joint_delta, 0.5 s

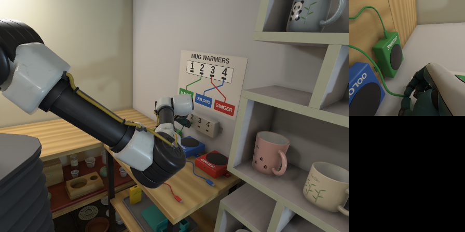R joints 10 50 95 41 -44 -48, 548 -534 116, 45 -55 -70, 77 64 0, 0, tips 18 34 107, 19 50 108, 6 43 74, -11 40 66, -21 40 59. Torso joints 297. Base. Camera -296 -460 472, 94 -2 -35, 1 -100 8

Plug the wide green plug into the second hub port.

R513498486511498483500t500508497i501494495m500500497r501500497l500500498 B500500500
